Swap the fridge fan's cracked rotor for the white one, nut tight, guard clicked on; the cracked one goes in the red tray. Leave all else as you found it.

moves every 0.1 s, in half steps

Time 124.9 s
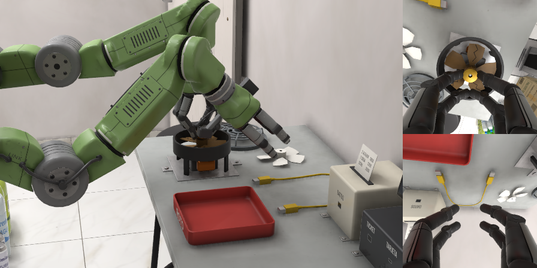C521 R535620554564573525465500594036t518474647i518526646m482526646r482474647e437621517 L499630595500600500410500456021t518519646i518482646m482494642r482506642e425591595

L501496504500526500500t500501500i500498500m500499500r500501500
L504498503500550500500t500501499i500498499m500498499r500502499
L508498503500580500500t500503499i500497499m500497499r500503499
L512500500500604500500t500503499m500498500r500502500
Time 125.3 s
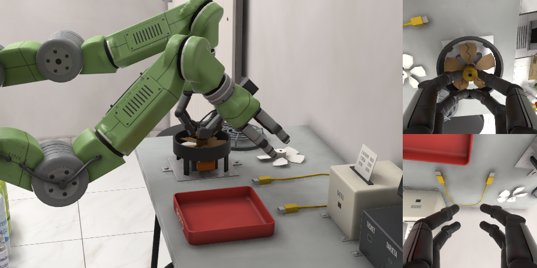C521 R535620554564573525465500594036t518474647i518526646m482526646r482474647e437621517 L501630596499600500400499501026t518521645i518479646m482491641r482509641e427588596

L514500496500614500500
Re502502500 L513498492500616500500t500500501m500495502r500505502e510468497
L513498488498616498500t500500501i500499501m500491503r500509503e514476496
L510498487498616498500i500499501m500489504r500511504e513490494
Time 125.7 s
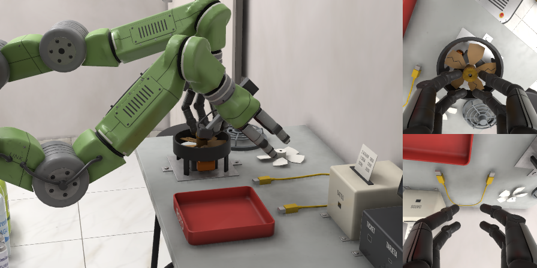C521 R535620554564573525465500594036t518474647i518526646m482526646r482474647e437621517 L505630594499600499437500578029t518522646i518478646m482485644r482515644e429582595

L506498485500618500500i500499501m500491503r500509503e509496493
L502498484500618500500t500501500m500494502r500506502e507496491
L498498482500616500500m500496501r500504501e503498492
L496498482500616498500e501502492
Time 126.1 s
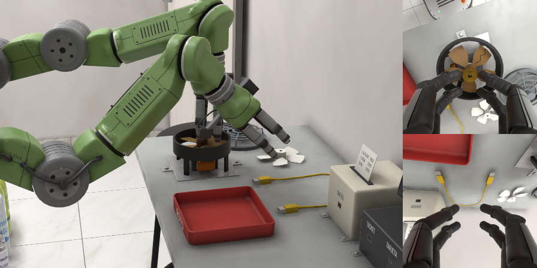C521 R535620554564573525465500594036t518474647i518526646m482526646r482474647e437621517 L506630590499600500520500598031t518523646i518477646m482478646r482522646e430582593

L492498485500616498500e497504492
L486498486500616500500e495506493
L484498488500616500500e493504495
L483500490500618500500e489502495
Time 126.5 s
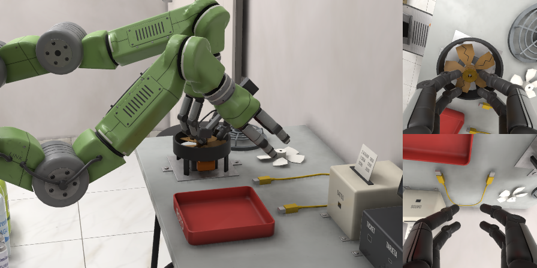C521 R535620554564573525465500594036t518474647i518526646m482526646r482474647e437621517 L503630587500600500588500547031t518523646i518477646m482477646r482523646e428583592

L481498494500618500500e488504498
Re502500500 L480500499500616500500e486504500
Re502502502 L480500503500616500500e486502502
L481498507500616500500e490506503
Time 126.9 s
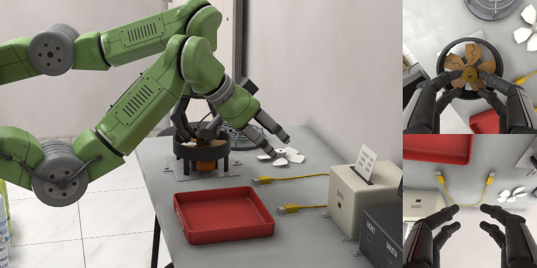C521 R535620554564573525465500594036t518474647i518526646m482526646r482474647e437621517 L500630587500600500596500472031t518523646i518477646m482477646r482523646e424583592

Re504502501 L481498510500618500500e489504506
L483498512500618500500e493500507
L488498516500618500500e497500506
Re502500500 L492500517500612500500e497498506
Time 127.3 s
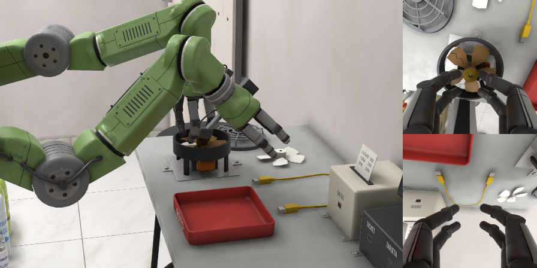C521 R535620554564573525465500594036t518474647i518526646m482526646r482474647e437621517 L497630590500600500529500404031t518523646i518477646m482477646r482523646e421584593

L494500513500590500500e503500506
L495498511500564500500
L497498506500534500500
L498498502500512500500
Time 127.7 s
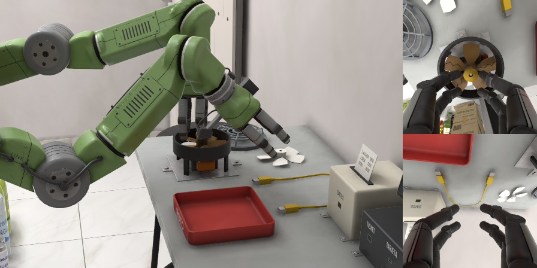C521 R535620554564573525465500594036t518474647i518526646m482526646r482474647e437621517 L497630592500600500489500401031t518523646i518477646m482477646r482523646e421584594

Re498488500
hold
hold
Lt500498500i500503500m500502500r500498500
Lt500493500i500508500m500508500r500492500
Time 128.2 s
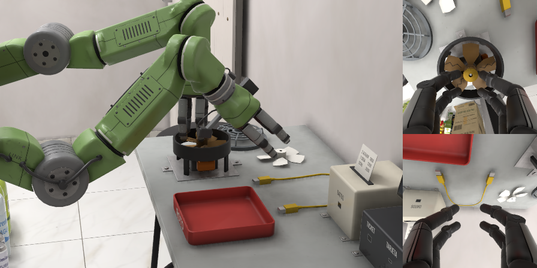C521 R535620554564573525465500594036t518474647i518526646m482526646r482474647e437621517 L497630592500600500489500401030t518523646i518477646m482477646r482523646e421584594

Lt500489500i500511500m500511500r500489500
Lt500498500i500504499m500503499r500497499
Lt500495498i500509496m500507497r500493497
Lt500489494i500518491m500513493r500487493
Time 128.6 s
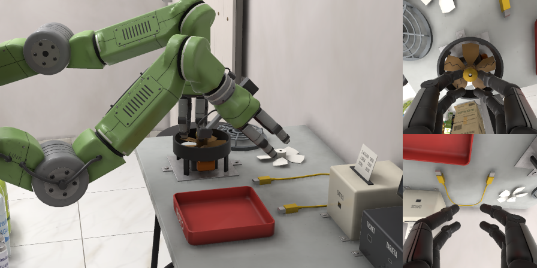C521 R535620554564573525465500594036t518474647i518526646m482526646r482474647e437621517 L497630592500600500489500401023t518520647i518481647m482485646r482515646e421584594

L498500498500496500500t500486493i500521490m500517492r500483492
L497498494502476500500t500484493i500523490m500516493r500484493
L497498490502450500500t500484494i500522491m500510496r500490496
L498498486500420500500
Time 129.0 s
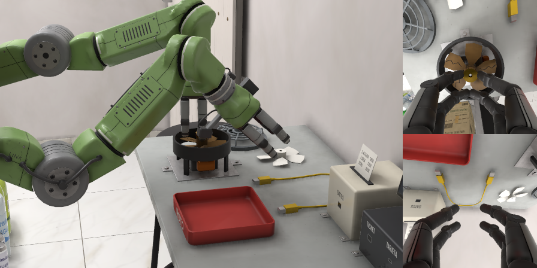C521 R535620554564573525465500594036t518474647i518526646m482526646r482474647e437621517 L497630591500600501508501400019t518518645i518483646m482494641r482506641e421585593

L502498484500394500500
L506498485500384500500
L508496487500382500500
L511496491500382500500e520506495
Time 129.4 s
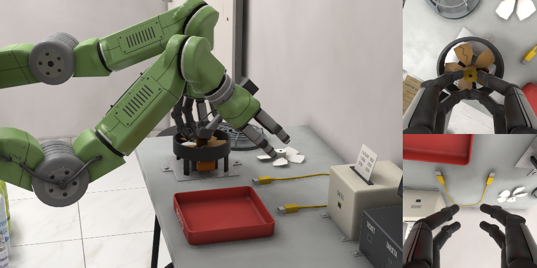C521 R535620554564573525465500594036t518474647i518526646m482526646r482474647e437621517 L498630587499600500579501439019t518518646i518483646m482494642r482506642e424589592

L513496492500384498500e518496498
Re502498502 L514496496500384498500e520500497
L514496500500382500500e520498501
Re502496500 L515496506500382500500e521498503
